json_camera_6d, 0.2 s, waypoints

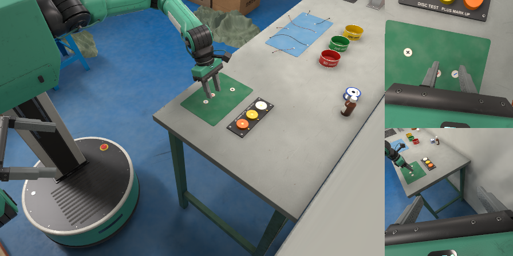R -286 41 563, 84 10 53, 32 70 -64, 110. L 78 -135 1045, 27 77 59, -68 58 -45, 40. Camera 1579, -3 -63 -78
{"right": {"position": [-0.286, 0.041, 0.563], "rotation": [0.432, -0.704, -0.564, 0.316, 0.704, -0.636], "gripper": 0.110}, "left": {"position": [0.078, -0.135, 1.045], "rotation": [0.688, 0.275, -0.672, -0.675, 0.582, -0.453], "gripper": 0.040}}

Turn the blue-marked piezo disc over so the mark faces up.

{"right": {"position": [-0.286, 0.041, 0.563], "rotation": [0.431, -0.704, -0.564, 0.316, 0.704, -0.637], "gripper": 0.110}, "left": {"position": [0.056, -0.126, 1.051], "rotation": [0.642, 0.313, -0.700, -0.725, 0.544, -0.422], "gripper": 0.040}}
